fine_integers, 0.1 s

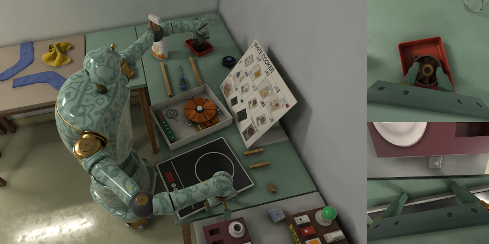R 635 -326 17, 4 -1 -100, -87 -49 -3, 110. L 471 759 52, -12 47 -87, 97 24 -1, 44. Base. Camera 570 -759 1159, -10 60 -79, 99 10 -5
63485,-32598,1721,-26983,15819,-643,11000,47144,75925,5200,-16748,-21272,-4248,4413,0,0,0

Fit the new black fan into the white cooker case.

63460,-32640,1726,-26972,15812,-643,11000,47815,75358,9736,-17141,-21003,-4344,4413,3,2,-1
